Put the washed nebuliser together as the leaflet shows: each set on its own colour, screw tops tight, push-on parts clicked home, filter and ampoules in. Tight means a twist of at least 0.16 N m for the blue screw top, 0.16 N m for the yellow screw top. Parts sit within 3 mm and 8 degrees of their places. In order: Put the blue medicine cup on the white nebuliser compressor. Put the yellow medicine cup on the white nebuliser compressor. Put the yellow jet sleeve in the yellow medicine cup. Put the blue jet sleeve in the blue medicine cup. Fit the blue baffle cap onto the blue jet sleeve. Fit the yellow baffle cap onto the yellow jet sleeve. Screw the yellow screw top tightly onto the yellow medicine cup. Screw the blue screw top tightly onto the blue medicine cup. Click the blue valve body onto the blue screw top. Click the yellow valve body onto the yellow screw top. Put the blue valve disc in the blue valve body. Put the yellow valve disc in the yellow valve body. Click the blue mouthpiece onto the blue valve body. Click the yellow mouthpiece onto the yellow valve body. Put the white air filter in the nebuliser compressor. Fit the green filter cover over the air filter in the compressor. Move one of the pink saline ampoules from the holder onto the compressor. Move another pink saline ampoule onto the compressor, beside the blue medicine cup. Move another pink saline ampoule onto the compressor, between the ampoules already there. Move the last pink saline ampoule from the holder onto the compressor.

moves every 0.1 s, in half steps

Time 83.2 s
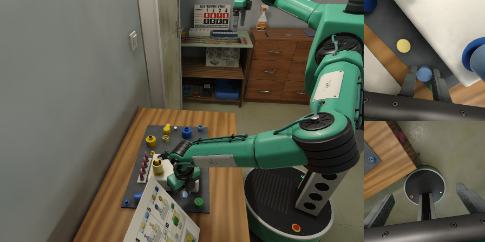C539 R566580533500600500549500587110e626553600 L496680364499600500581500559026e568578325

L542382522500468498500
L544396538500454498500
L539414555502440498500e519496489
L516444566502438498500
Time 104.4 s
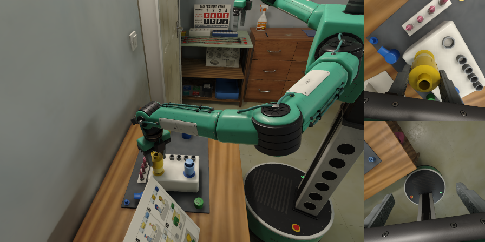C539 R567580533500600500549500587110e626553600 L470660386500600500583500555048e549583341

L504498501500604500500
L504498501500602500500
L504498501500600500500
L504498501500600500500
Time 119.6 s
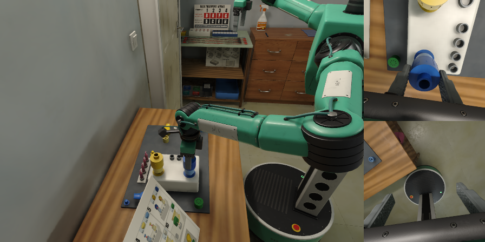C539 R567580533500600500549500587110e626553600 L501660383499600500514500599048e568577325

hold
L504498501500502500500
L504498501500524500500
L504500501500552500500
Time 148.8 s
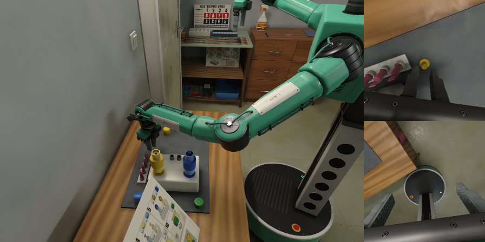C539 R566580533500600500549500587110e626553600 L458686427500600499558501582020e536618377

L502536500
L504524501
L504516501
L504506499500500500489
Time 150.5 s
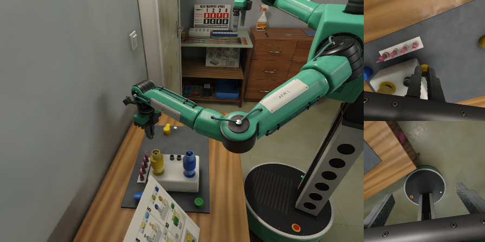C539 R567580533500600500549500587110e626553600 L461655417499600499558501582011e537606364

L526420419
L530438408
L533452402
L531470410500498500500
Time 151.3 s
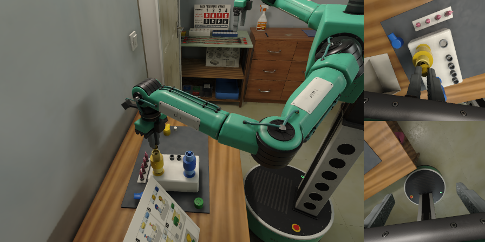C539 R567580533500600500549500587110e626553600 L470640386500600500557501582011e551593341

hold
hold
hold
L504506499
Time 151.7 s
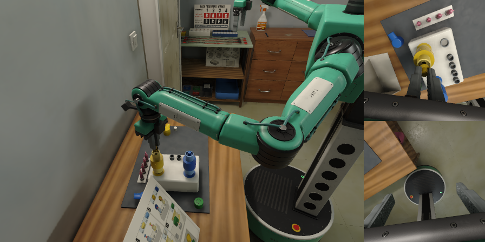C539 R567580533500600500549500587110e626553600 L470641386500600500557500582011e551593340

L504514497
L502516498
L502514500
L504514501
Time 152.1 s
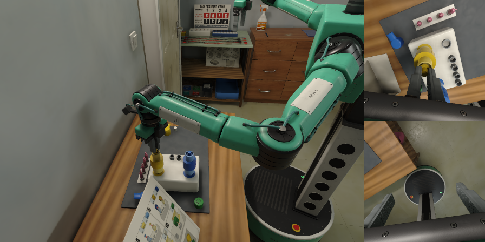C539 R567580533500600500549500587110e626553600 L470644386500600499557500582011e551594340

L504514501
L504512501
L502510502
hold
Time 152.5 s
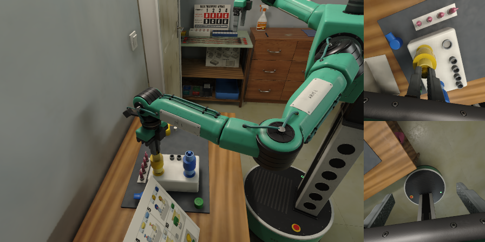C539 R567580533500600500549500587110e626553600 L470647386500600499557501582011e551595340

hold
hold
L502498500
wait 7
L502498502500500500509
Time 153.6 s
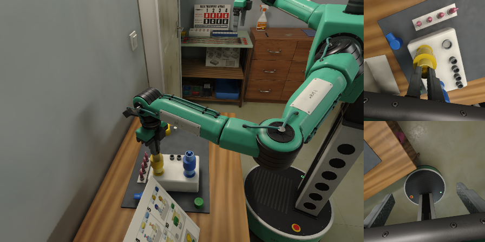C539 R567580533500600500549500587110e626553600 L470647386500600500557500582011e551595340

hold
hold
L504496499
hold
L504484501
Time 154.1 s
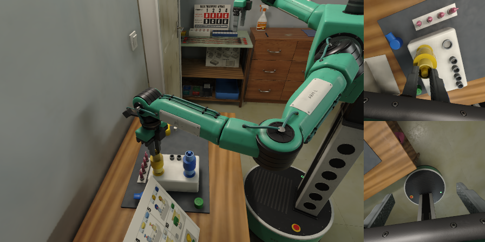C539 R567580533500600500549500587110e626553600 L470647385500600500557500582020e551595340

L502470502500500500505
L494462489500490498500
L483464468497476494521
L469486446494462489500
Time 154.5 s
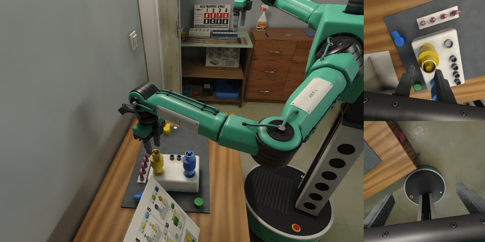C539 R567580533500600500549500587110e626553600 L469642384501600499553500585035e550594342

L457516430491450483500
L459550429493450483500
L467578442496458486500
L480594461496472490500
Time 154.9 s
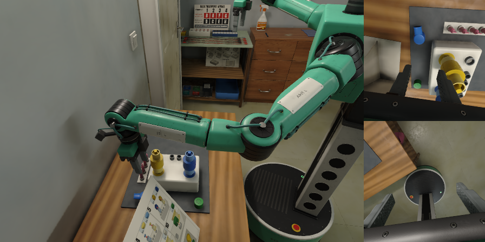C539 R566580533500600500549500587110e626553600 L459651369515599499518499598046e543599351

L490600477495484497500
L498592490496492501500
L501574496
L502550500500500500500
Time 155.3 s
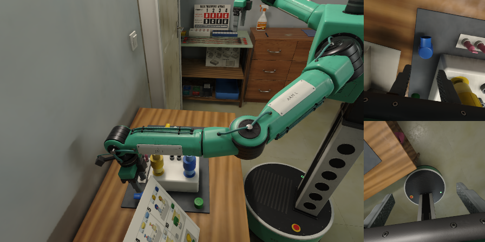C539 R567580533500600500549500587110e626553600 L457670365517599498510500600046e540606358

L504526501500500500500
L504508499
L504502499
hold
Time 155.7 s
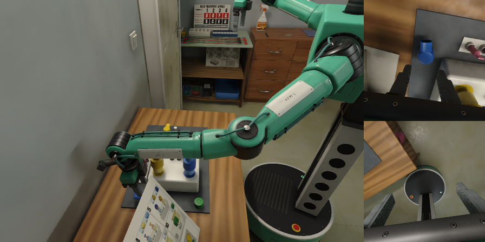C539 R567580533500600500549500587110e626553600 L457674365517598498510500600046e540607359

hold
L502502502
L501528504
L499554504
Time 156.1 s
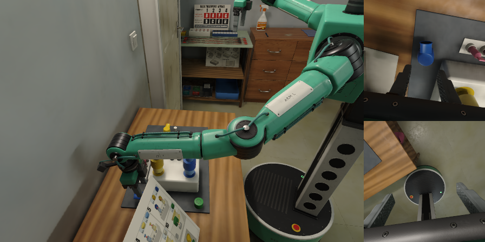C539 R567580533500600500549500587110e626553600 L457677365517598498510500600046e540608361

L501562504
L503552504
L504538501
L504528499
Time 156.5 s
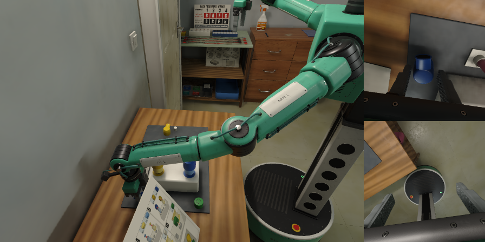C539 R566580533500600500549500587110e626553600 L456689366517598499510500600046e538613368

L504516499
L504506501500502500484
hold
L504498501
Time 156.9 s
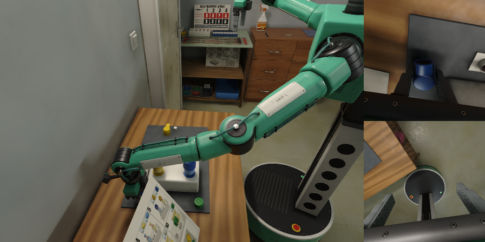C539 R567580533500600500549500587110e626553600 L456692366518598498511500599038e537613370

hold
L504494501
L504484501
L506468499500500502504
L512428498500506502500e513472451
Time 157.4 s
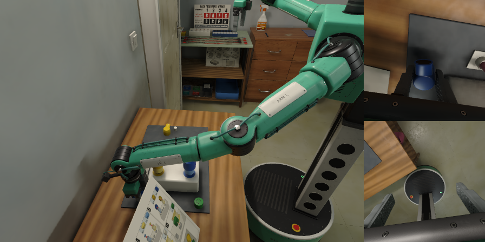C539 R566580533500600500549500587110e626553600 L456689366517599498511500599037e538613367

L524390496500516500500e522456430
L540374496500532500500e532450420
L556378495500548500500e542448417
L568390497502560498500
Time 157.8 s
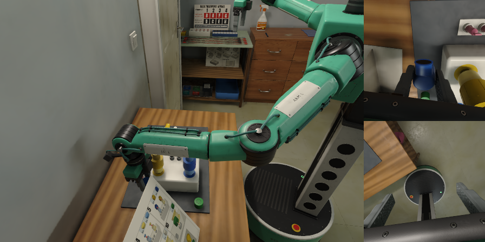C539 R567580533500600500549500587110e626553600 L464665365515599494533501595037e546602349

L575404503502568498500
L574420509502572498500
L573430515500574498500
L568442522500572498500
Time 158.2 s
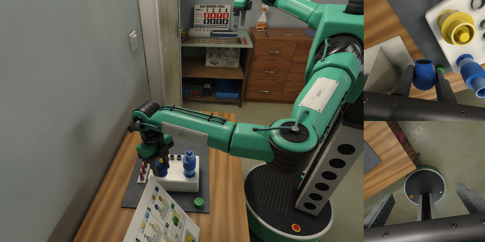C539 R567580533500600500549500587110e626553600 L479648366511599486575501566037e557590334

L565448528500572500500
L562456535502572498500
L561462541502572498500
L556472548500570500500
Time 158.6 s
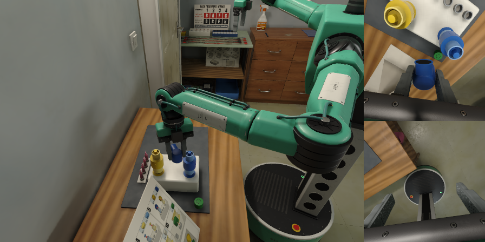C539 R567580533500600500549500587110e626553600 L490640372504598483597500525037e564580327

L552482551500568500500
L541496544502554500500
L528504534502538500500
L515508518500520500500
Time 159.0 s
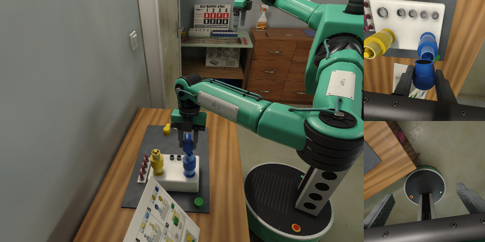C539 R567580533500600500549500587110e626553600 L500638383496598483598500479037e567577325

L507506507500508500500
hold
L504498501
hold
hold
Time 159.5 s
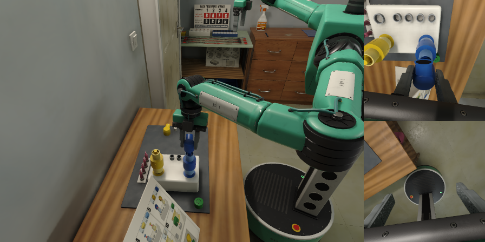C539 R567580533500600500549500587110e626553600 L501639383495598483597500475037e567577325

L502498500
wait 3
L504508501500502500500
L506518501
L506522501500502500500
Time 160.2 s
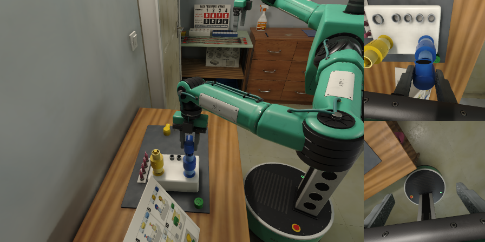C539 R567580533500600500549500587110e626553600 L501641383495598483597500474037e567577325

L504520501
L504522501
L502526502
L502524500
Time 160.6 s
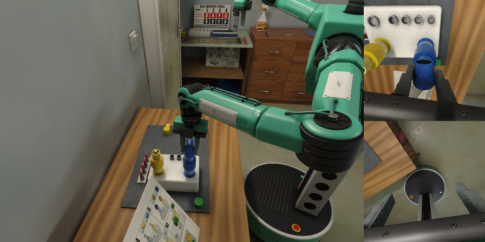C539 R567580533500600500549500587110e626553600 L501647383495598483597500474037e567578326

L504520499
L504516499
hold
L502502500
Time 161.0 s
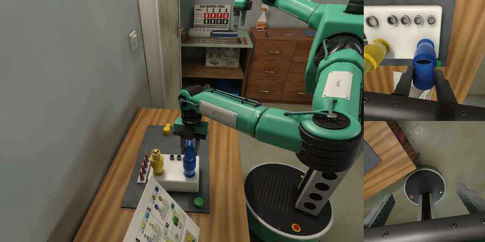C539 R567580534499600500549500587110e626553600 L501648383495598483597500474037e566579326

L502494500
L502492500
hold
hold
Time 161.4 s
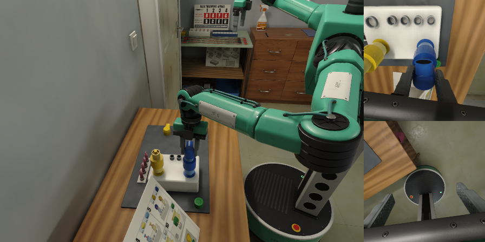C539 R566580533500600500549500587110e626553600 L501648383496599483597500474037e566579326

L504496501
hold
hold
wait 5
L504498501500500500514
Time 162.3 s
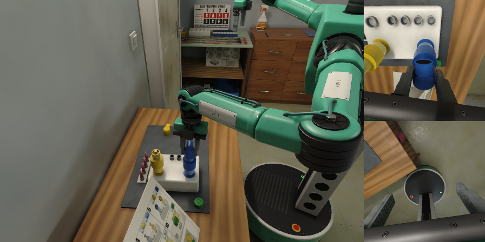C539 R567580533500600500549500587110e626553600 L501648383495598483597500474037e567579326

L504498501500500500509
hold
L502498500
L502488500
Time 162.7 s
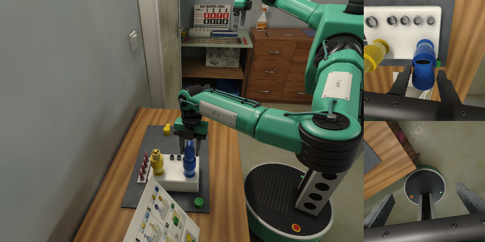C539 R567580533500600500549500587110e626553600 L501648383495598483597500474046e567579326

L502454500
L501424504
L497424519
L488446542502500500500
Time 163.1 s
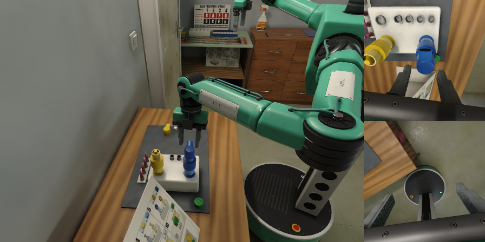C539 R567580533500600500549500587110e626553600 L501638384495598483597500474046e566578326

L477482574504498497500
L469512598506496497500
L464534609506496497500
L466544608506498499500
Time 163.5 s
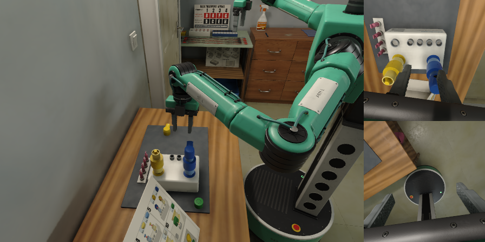C539 R566580533500600500549500587110e626553600 L494637403498599487597499476046e553594339

L470550608506498499500
L471552602506498501500
L471556600506498501500
L469558600506498499500
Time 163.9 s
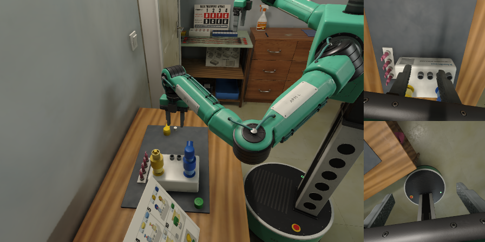C539 R567580533500600500549500587110e626553600 L486649426499600492597499477046e542608357

L469562600506498499500
L469562598506498501500
L471564598506496501500
L472562593506496501500
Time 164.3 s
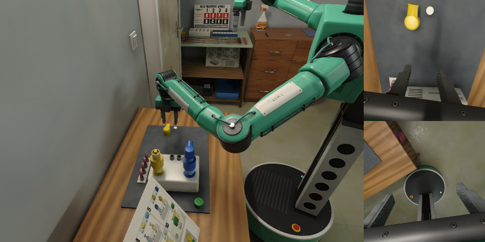C539 R567580533500600500549500587110e626553600 L479663447500600496598499480046e536617377

L475558585506498501500
L477550572
L483536549502498502500
L490522530
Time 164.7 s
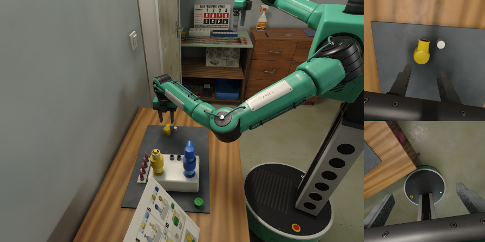C539 R567580534500600500549500587110e626553600 L474674463501600499598499481046e534622393

L496508511502500502500
L500500502
hold
hold
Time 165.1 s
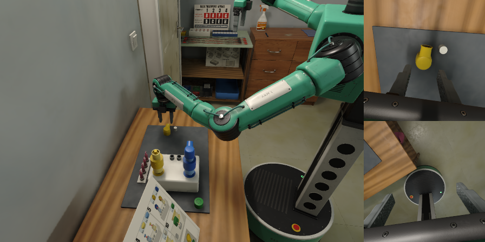C539 R567580533500600500549500587110e626553600 L473675464501600500598499481046e534622394

L500528500500500502500e501504506
L498558498
L500564498
L502552500
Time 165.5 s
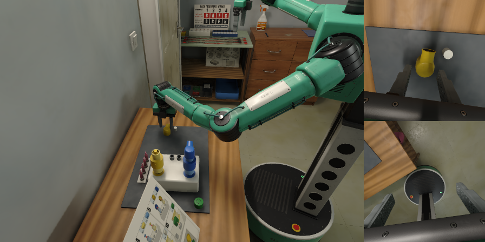C539 R567580534500600500549500587110e626553600 L472683464500600500598500481046e535625395

L502540500
L502528500
L502516500
L504508499502500502484
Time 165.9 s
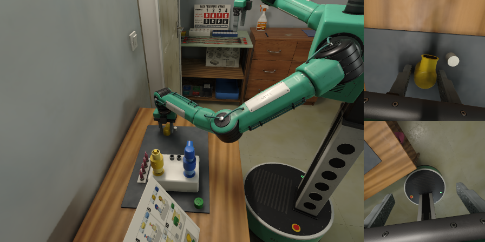C539 R567580533500600500549500587110e626553600 L472691464500600500598500481046e536627397

hold
hold
hold
L502496500
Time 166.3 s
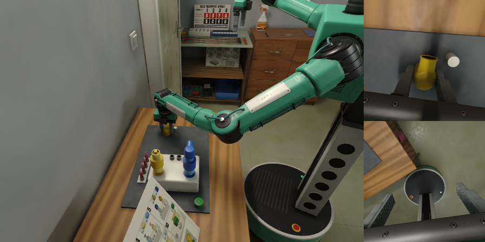C539 R567580533500600500549500587110e626553600 L473692464499600501598501481037e536627396

L502486500
L502468498
L500434486500498500500
L501404467
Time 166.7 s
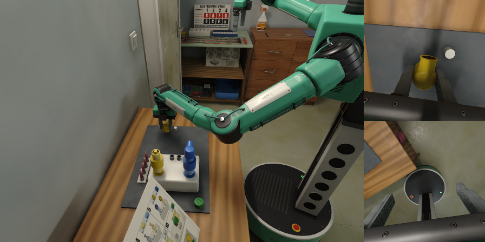C539 R567580534500600500549500587110e626553600 L472685463499600501598501481037e535625394

L500396445
L499402427500498498500
L499416415500496498500
L500426407500494500500
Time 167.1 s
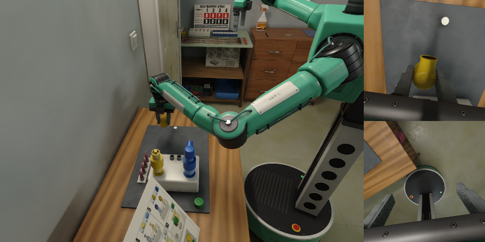C539 R567580533500600500549500587110e626553600 L472663446499600501599501483037e535618380

L499434401
L498436397500496498500e514458431
L498442395500496498500
L497446391498494500500
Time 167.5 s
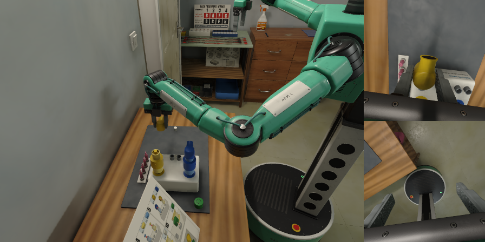C539 R567580533500600500549500587110e626553600 L471652427500600501599500486037e539609363

L499452391498494500500
L499454391500496500500
L499460389500496500500
L499466391500494500500
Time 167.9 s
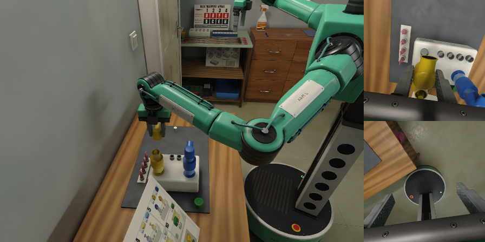C539 R567580533500600500549500587110e626553600 L470642400499600500600501490037e546601349

L499474405
L501484425
L501494455498498500500
L501500478
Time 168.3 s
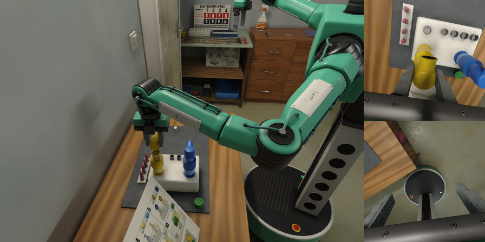C539 R567580533500600500549500587110e626553600 L470639386500600500600500492037e551596341

hold
hold
L504498499
L504498499
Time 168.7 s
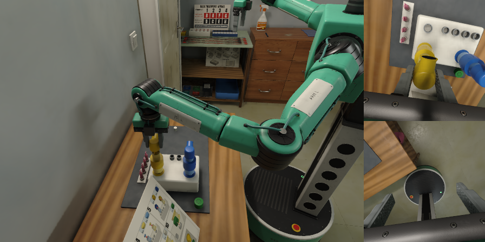C539 R567580533500600500549500587110e626553600 L470640386500600500600500493037e551596341

hold
hold
L503506504
L503516506500502500500
L505520505
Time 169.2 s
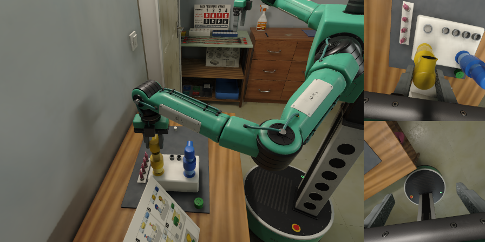C539 R567580533500600500549500587110e626553600 L470642386500600500600500492037e551596341

L504520501
L504522501
L504524501
L504522501
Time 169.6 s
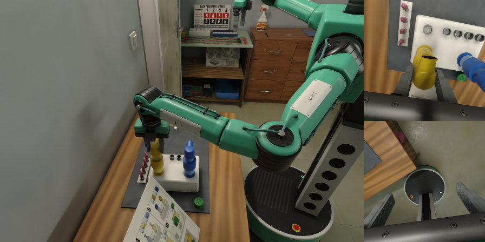C539 R567580533500600500549500587110e626553600 L470647386499600500600500492037e552598341

L502520502
L502516502
hold
L504502501
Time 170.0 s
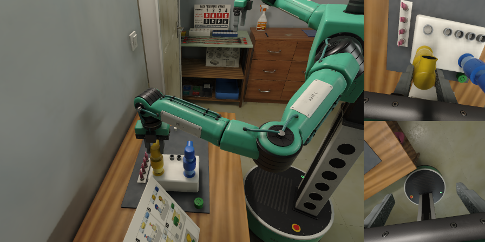C539 R567580533499600500549500587110e626553600 L470648386499600500600501492037e552598341

L504496501
L504494501
hold
L504494501500500500500
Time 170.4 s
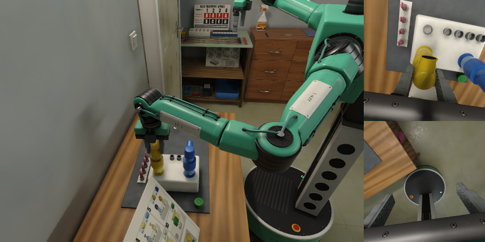C539 R566580533500600500549500587110e626553600 L470648386500600500600500492037e552598341

hold
L502494502500500500514
L502494502500500500509
L504494501
